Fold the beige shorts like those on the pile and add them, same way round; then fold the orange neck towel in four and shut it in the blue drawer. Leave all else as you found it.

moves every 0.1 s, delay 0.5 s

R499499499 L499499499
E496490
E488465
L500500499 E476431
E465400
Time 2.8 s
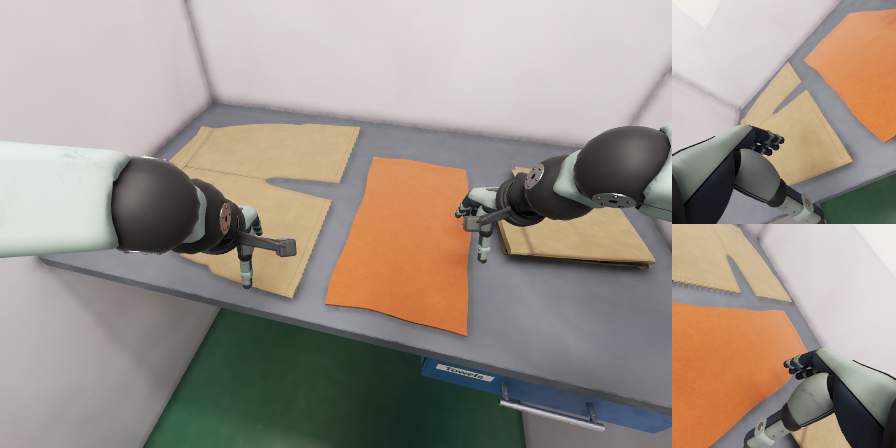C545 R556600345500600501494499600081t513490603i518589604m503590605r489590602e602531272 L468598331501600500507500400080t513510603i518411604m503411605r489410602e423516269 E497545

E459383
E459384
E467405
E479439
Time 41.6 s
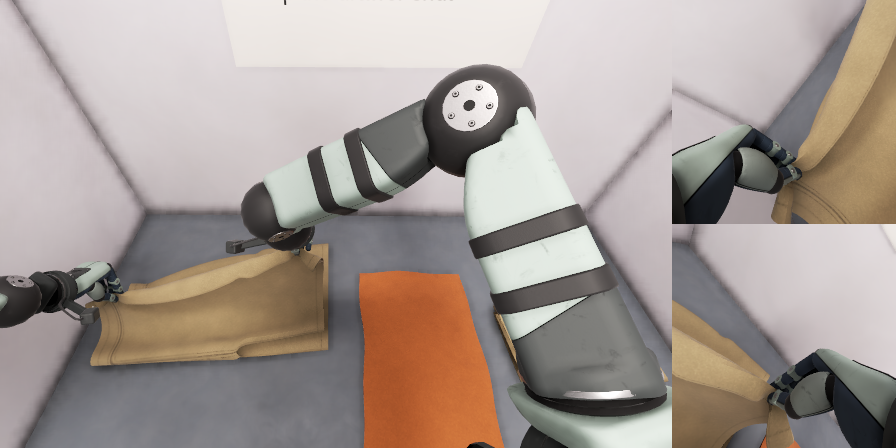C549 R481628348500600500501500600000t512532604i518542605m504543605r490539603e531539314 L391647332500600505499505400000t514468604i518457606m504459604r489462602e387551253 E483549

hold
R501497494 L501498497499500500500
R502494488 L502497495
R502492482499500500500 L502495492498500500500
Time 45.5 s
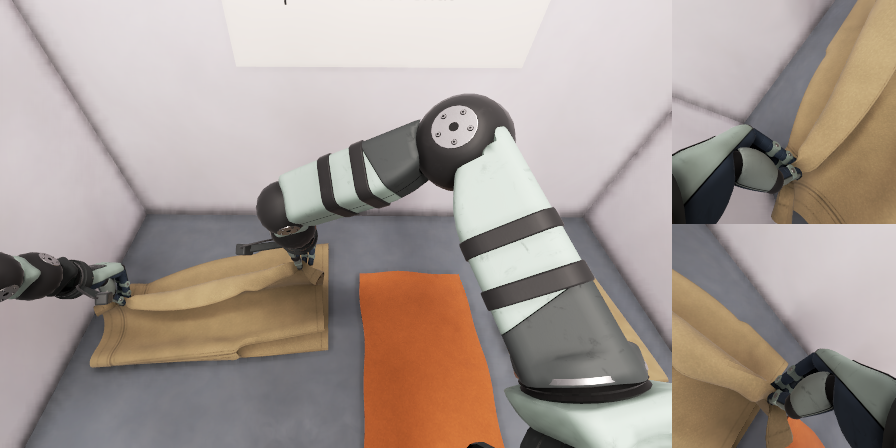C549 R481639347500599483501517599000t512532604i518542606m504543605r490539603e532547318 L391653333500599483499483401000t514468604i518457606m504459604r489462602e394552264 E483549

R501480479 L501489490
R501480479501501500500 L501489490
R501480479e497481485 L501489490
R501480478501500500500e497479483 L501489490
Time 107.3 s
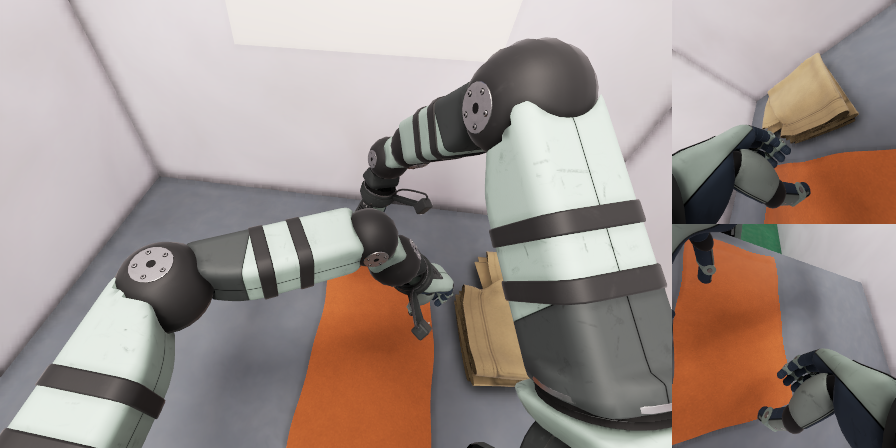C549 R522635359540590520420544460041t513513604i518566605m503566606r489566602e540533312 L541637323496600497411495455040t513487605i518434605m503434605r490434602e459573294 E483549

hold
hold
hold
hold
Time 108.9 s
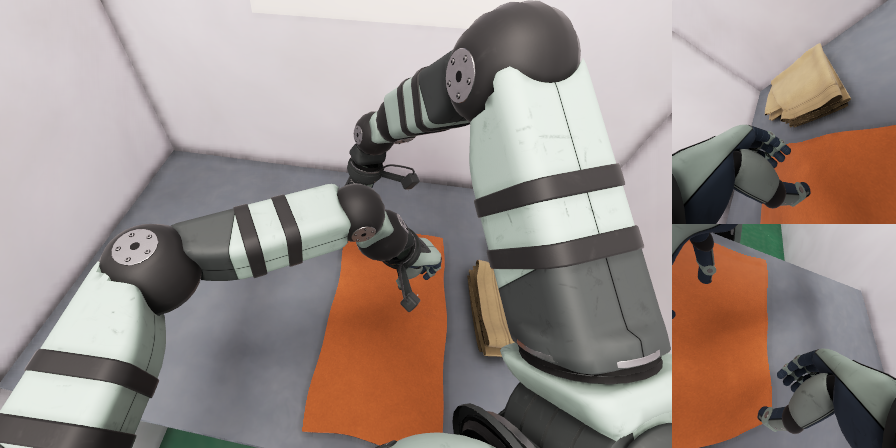C554 R513634361538590522422544455041t513513604i518566605m503566606r489566602e533532315 L534636326496600497414495450040t513487605i518434605m503434605r490434602e454572292 E479554

hold
hold
R502499499500502501500t500497500i500503500m500503500r500503500 L498499494500502500500t500503500i500497500m500497500r500497500
R504499499499504502500t500494500i500506500m500506500r500506500 L496500489500504499500t500506500i500494500m500494500r500494500
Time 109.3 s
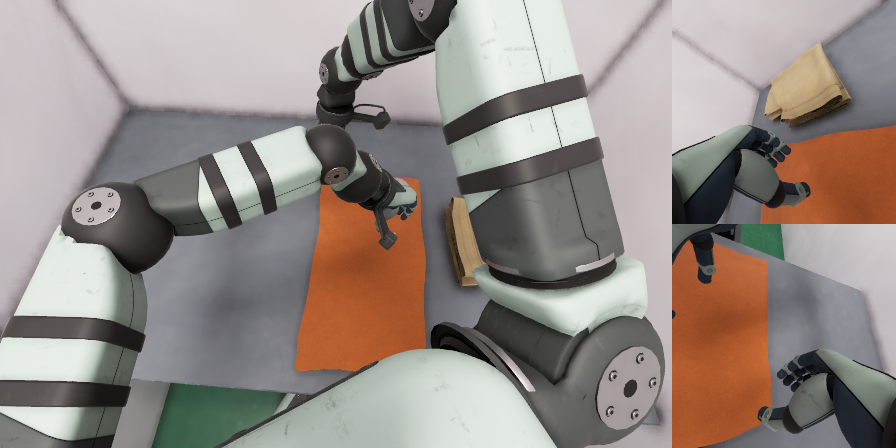C560 R502632363536590525427544448041t513513604i518566605m503566606r489566602e526530320 L526634330496600497418495442040t513487605i518434605m503434605r490434602e449570289 E474560

R507500499499506504500t500494500i500506500r500506500 L494501484501507499500t500507500i500494500m500494500r500494500
R509502499498507505500 L492502480501509499500t500505500
R511504499498509505500i500502500r500502500 L491504476501510499500m500498500r500498500
R511506500498510506500 L490506474500511499500
R511507500498510506500 L490508474500512498500
R512509500498510506500 L491510475500512498500
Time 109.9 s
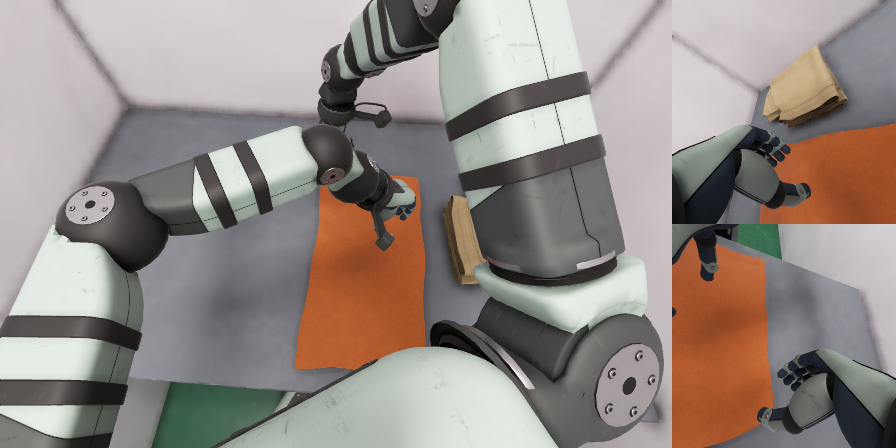C560 R502632364535591524425542450045t512511604i518568605m503568606r489569602e527530320 L525634329496600497417495445044t513489605i518432605m503432605r490432602e447570289 E474560

R512511500498511506500 L491511475501511499500
R511512500498511507500 L492512476501511499500e486513496
R511512500498510507500 L493513476500512498500
R511513500497510506500 L493514477500512498500
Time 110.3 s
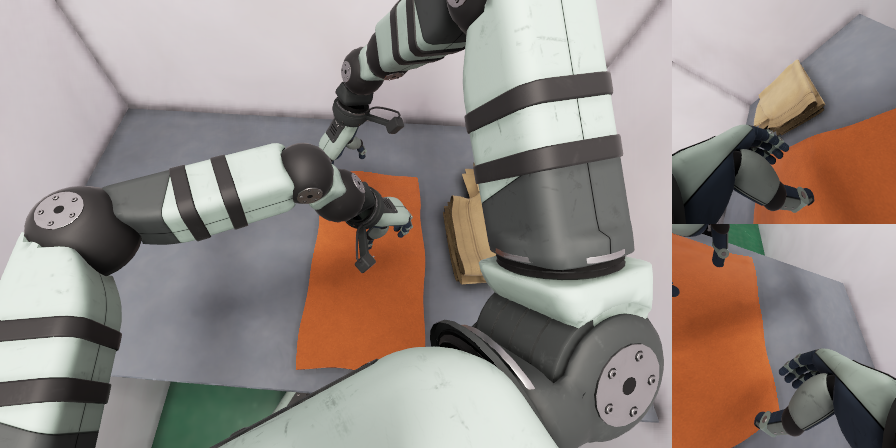C560 R507634364531594517416535459053t512507604i518572605m503572606r489573602e534531323 L522636320497600499410497457053t512494605i518428605m503428605r490428602e439572288 E474560

R511515500497510506500 L493514478501512499500
R510516501498510507500 L494515478501511499500
R510517501499510507500 L495517478500509499500
R510519500500510507500 L495521479500508500500
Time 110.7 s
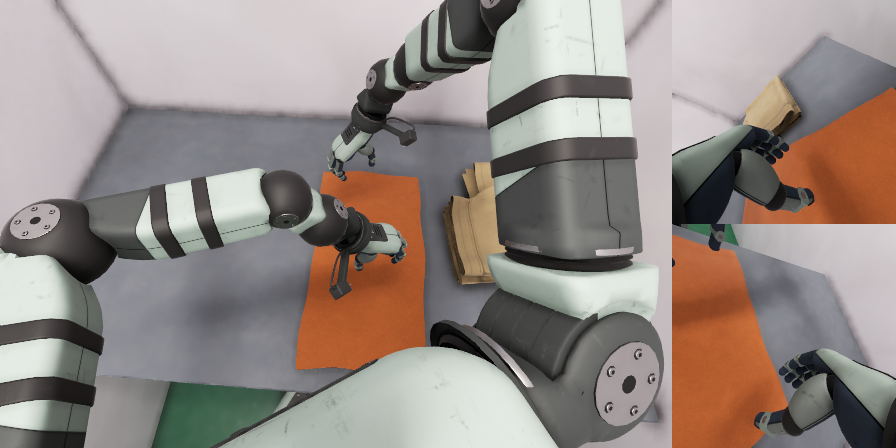C560 R511639364524597509408525471053t512507604i518572605m503572606r489573602e543534326 L519641310499600500404499473053t512494605i518428605m503428605r490427602e432576286 E474560

R509523499500510507500 L496524480500508500500
R509528499500510507500 L496526481500508500500e499519496
R509531500500510507500 L496529481500508500500
R509531500500510507500 L496530483500507500500
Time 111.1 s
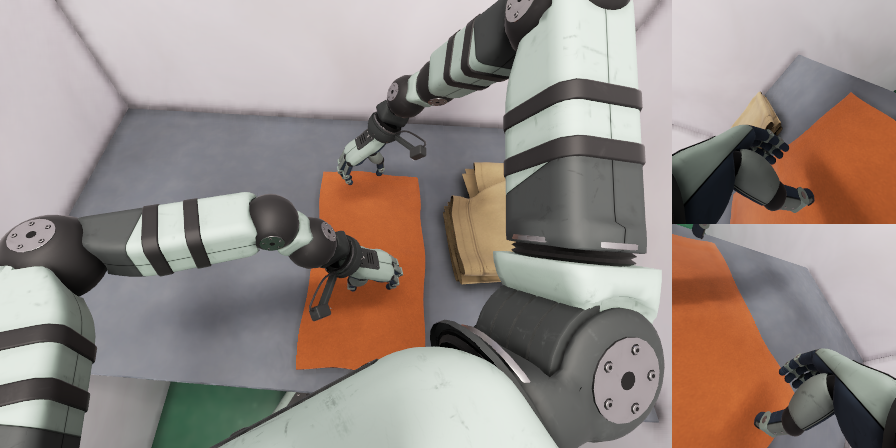C560 R516645365515599503402515484053t512507604i518572605m503572606r489573602e552540329 L516647301501600501401502489053t512494605i518428605m503428605r490427602e427580285 E474560

R505524500501506505500 L498524489
R502517499501502502500 L499517495
R499511498 L500511498
R498508498 L499508499
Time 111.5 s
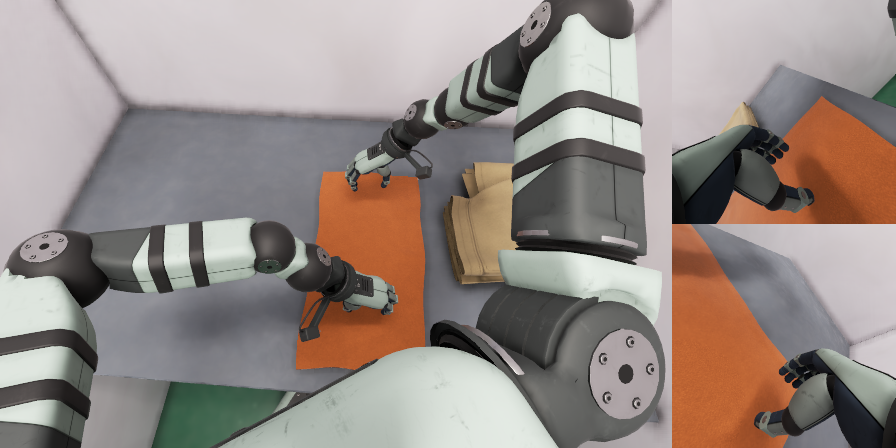C560 R519655366505600500400505499053t512507604i518572605m503572606r489573602e560550331 L515657293502600500400502501053t512494605i518428605m503428605r490427602e426586283 E474560

R499506499 L500506499
R500504499 L500504499
R500503499 L500503499
R500504499m500501500 L499503499
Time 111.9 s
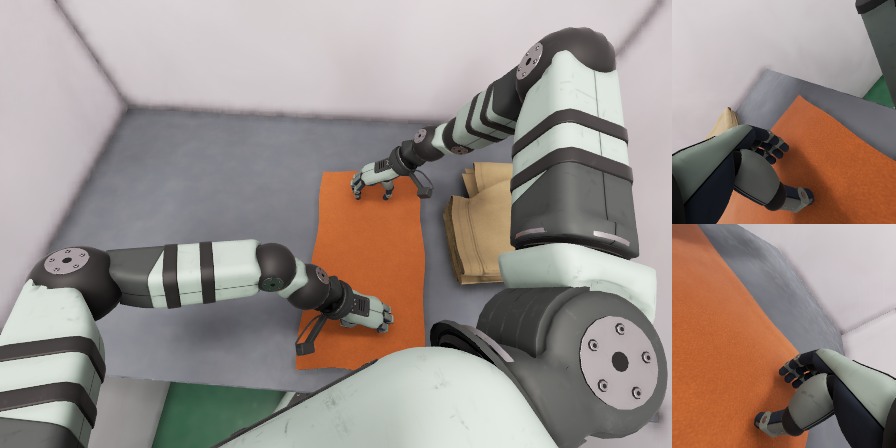C560 R521666366498600500400498508053t512507604i518572605m503572606r489573602e564560333 L514667288502600500400502508053t513494605i518428605m503428605r490427602e426592282 E474560

L499503499
Li500499500m500499500
Rt500501501m500502500 Lt501499500
Ri500501500
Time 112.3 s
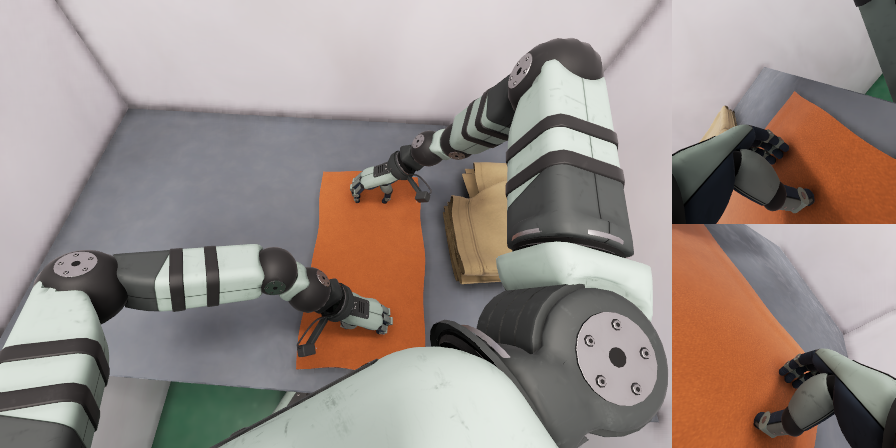C560 R521669366498600500400498508053t513506604i518572605m503572605r489573602e563563334 L514670288502600500400502507053t512494605i518428605m503428605r490427602e427594282 E474560

Rt500504500i500498500m500499500r500498500 Lt501498500i500502501m500501501r500502500
Rt500505500i500495500m500495500r500495500 L499503499500501501500t500495500i500505500m500505500r500505500
R501503499499500499500 L499503499500501502500
Rt500506500i500495500m500495500r500495500 Lt500495500m500505500r500505500
R501503498500500499500i500495500m500495500r500495500 Lt500495500i500505500m500505500r500505500
Ri500495500r500495500 Lt501495500i500505500r500505500
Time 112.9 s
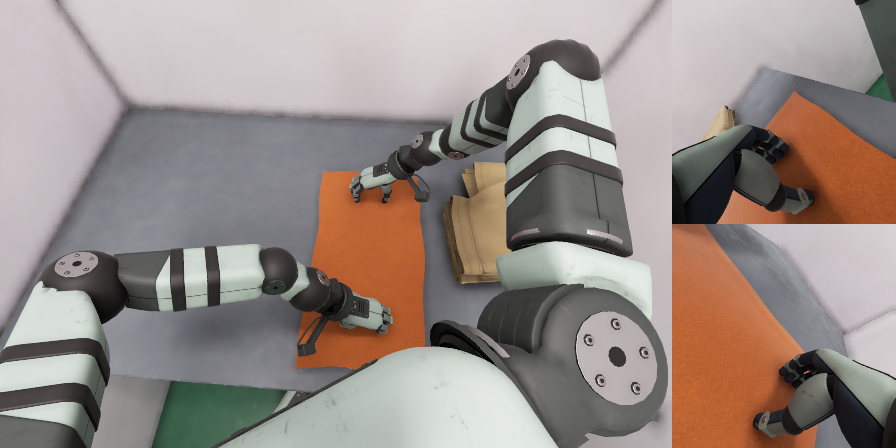C560 R521669367498600501400498508054t513506605i518572605m503572605r489573602e563563334 L514670289502600500400502507053t512495604i518428605m503428605r490427602e427594282 E474560

Rt499505500i500495500m500496500r500495500 Lt501495500i500505500m500504500r500505500
Rt500505500i500495500m500496500r500495500 Lt501495500i500505500m500504500r500505500
Rt500505500i500495500m500496500r500495500 Lt500495500m500504500r500505500
Rt500505500i500495500m500496500r500495500 Lt500495500i500504500m500504500r500505500
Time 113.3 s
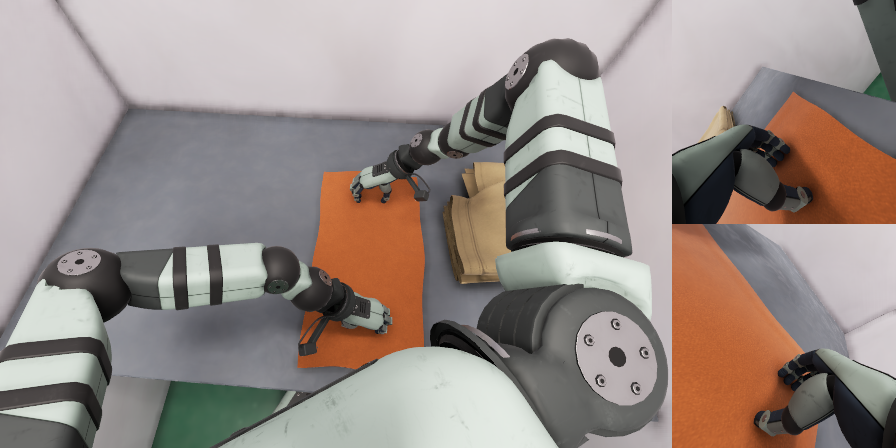C560 R521669367499600500400499508047t513508604i518568605m504567605r489567602e562563334 L514670288501600500400501508047t512492604i517432605m503433605r490433602e428593283 E474560

Rt500505500i500495500m500496500r500495500 Lt500495500i500504500m500504501r500505500
Rt500505500i500495500m500496500r500495500 Lt501495500i500504500m500504501r500505500
Rt500505500i500495500m500496500r500495500 Lt501495500i500504500m500504500r500505500
Rt500505500i500495500m500496500r500495500 Lt501495500i500504500m500505500r500505500
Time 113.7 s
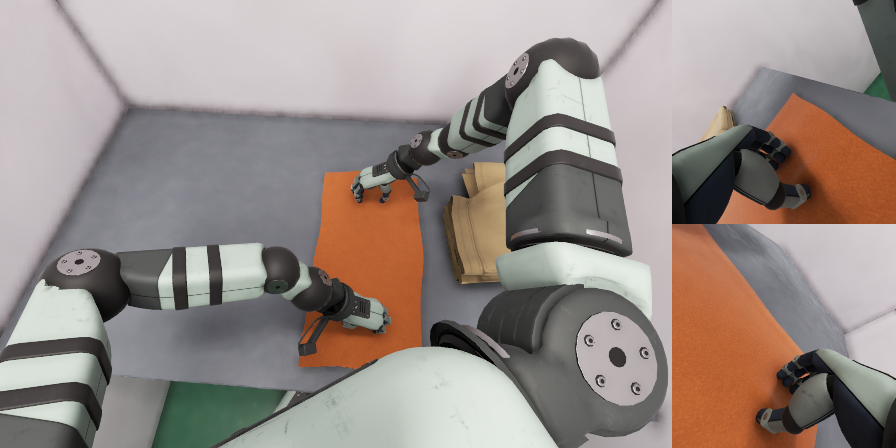C560 R521669367499600501400499507040t513510604i518564605m504563605r489561602e562563334 L514670288501600500400501508039t512488604i517437605m503437605r490439602e428593283 E474560

Rt500506500i500495500m500496500r500495500 Lt500495500i500504500m500505500r500506500
Rt500506500i500495500m500496501r500495500 Lt500494500i500504500r500506500
Rt500506500i500494500m500496501r500495500 Li500504500m500504500r500506500
Rt500506500i500494500m500495500r500495500 Lt501494500i500504500m500504500r500506499
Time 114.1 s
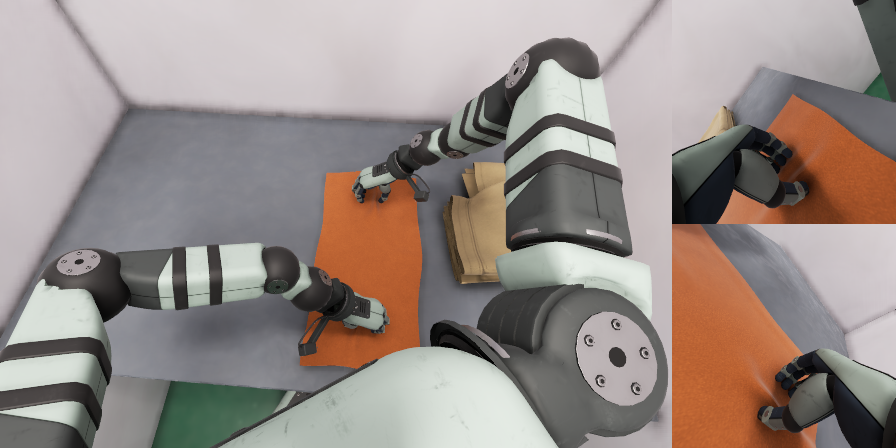C560 R521669367499600501400499507033t513513605i518559605m504558605r489555602e562563334 L514670288501600501400501508031t512485605i517440605m503441605r490445602e428593283 E474560

Rt500506500i500494500m500494500r500495500 Lt501494500i500504500m500504500r500506499
Rt499507500i500494500m500494500r500495500 Lt501494500i500504500m500504501r500506500
Rt499508500i500493500m500495500r500495500 Lt501494500i500504500m500504501r500505500
R502503499t499504499i500492499m500494499r500494500 L499502499t501493499i501505500m500504500r500506500
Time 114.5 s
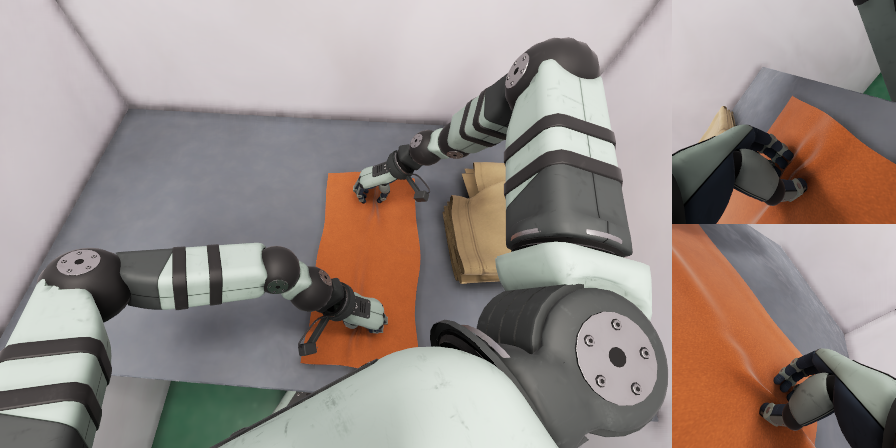C560 R521669367499600501400499507024t513517605i518555606m504554605r489549602e562563334 L514670289501600501400501508023t512481605i517445605m503446605r490450603e428593283 E474560

Ri500492498m500493499 Lt501492499m500505500
R502502498i500491498 L498502499t501492499i500505500m500505500
R502501498i499497499m500494499 L498501499t501497499i500505500m501505500
Rm500494500 Li500505500m501505500
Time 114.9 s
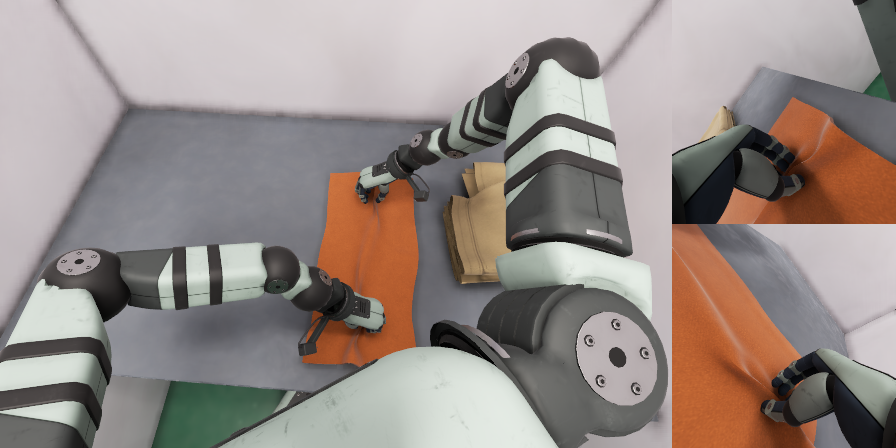C560 R521669367499600501400499507016t513520605i518549606m504549606r489543602e563563334 L514670289501600501400501508014t512477605i517449605m503451605r489456603e428593283 E474560

R501500498t500512498i499495498m500497499 L499500499i500506499m500506500
R501498498t502528491i498485494m500493496 L499499498i500506499m500505500
R501497499t504540480i498477488m501490492 L499497498t501487497i499505498m500502498e499502499
R501496499t505541476i496476486m501488492 L499496499t503470489i498514493m501506495
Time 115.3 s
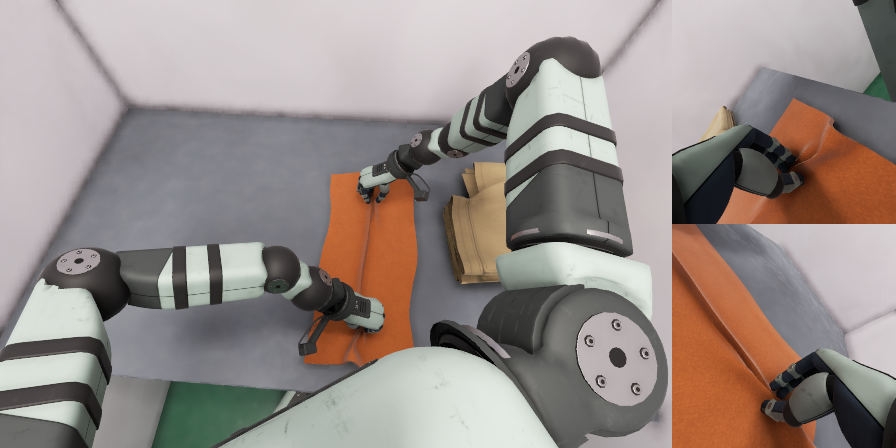C560 R521669367499600500400499508011t513520605i519543606m504544606r489538602e563562334 L514670288500600501400500508007t512475605i518454605m503455605r489460603e428593283 E474560

R500495499t504541476i495476485m502488493 L499494499t506457477i497521488m501511492
R500490499i496475485 L499490498t507455474i497523486m501513492
R500486498t505540476 L500486498
R500483498t505540476i496474484m502487493 L500484498
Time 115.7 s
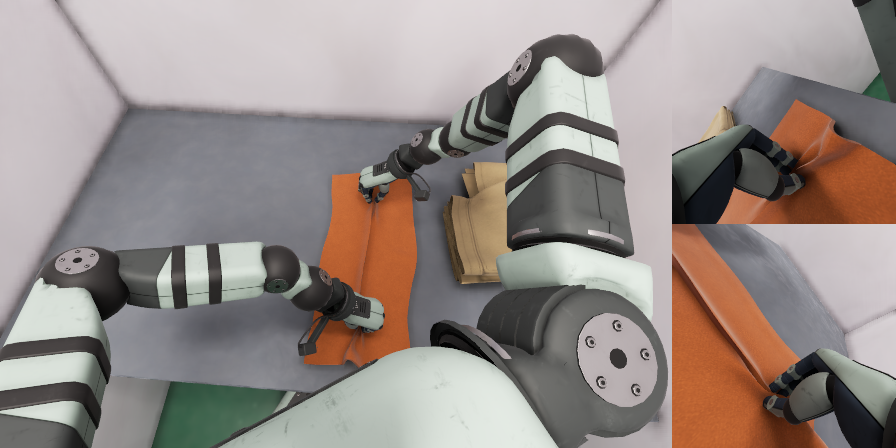C560 R521668366499600500400499508002t514526604i519541605m503540605r489538602e563562334 L514669288500600500400500508005t512478605i518459605m503460606r489461602e428593282 E474560

R500483499 L499483498m501514492
R500483499t505541475m502486492 L499484498i497525485m501515492
R499484499m502487492 L500485498
R499490499 L500490499t507457474
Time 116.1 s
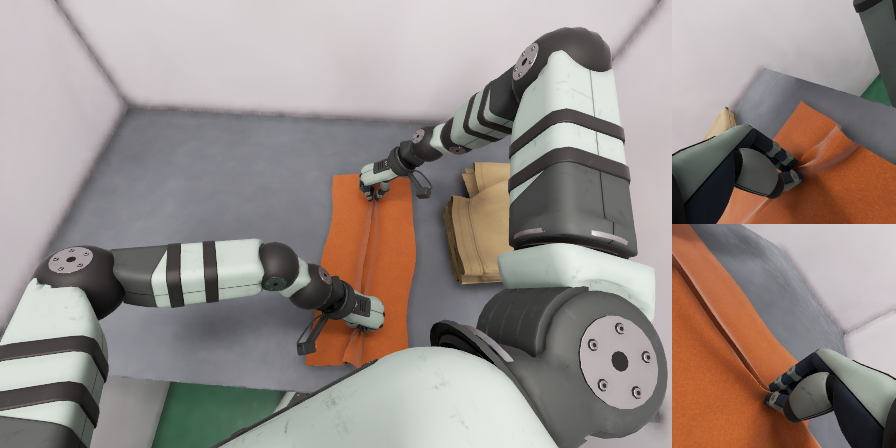C560 R521665366499600500400499508000t514528604i518542605m503539605r489538602e563560333 L514666288500600500400500508002t513473605i518459605m504458605r489461603e427592282 E474560

R499496499
hold
Li497526485m502515491
R500499498
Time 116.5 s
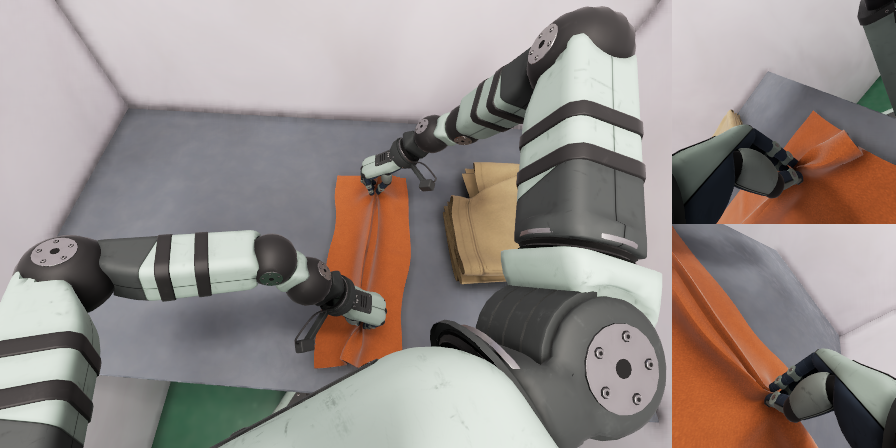C560 R521658366499600500400499508000t514528604i518542605m503539605r489538602e564554332 L514659288500600500400500508001t512473605i518458605m503458606r489461603e426587283 E474560

hold
Lt507456473m502516491
hold
R500498499 L499499498
R500496499 L499496498i496526484
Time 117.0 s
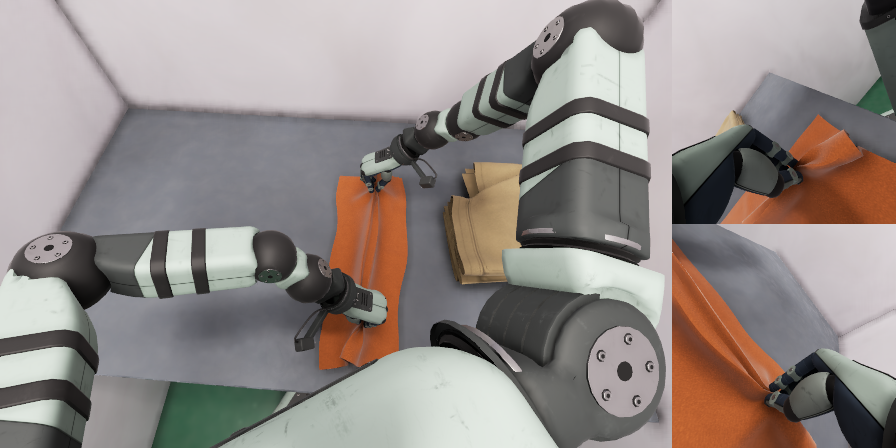C560 R521657366499600500400499508000t514528604i518542605m503539605r489538602e564552331 L514658288500600500400500508001t512473605i518458605m503458606r489461603e426586283 E474560

R500492499 L499492498
R499485500 L500486497e500494501
R499479501 L500481497e498491501
R499476501 L499477496e498488501
R500475500e506486493 L499475496
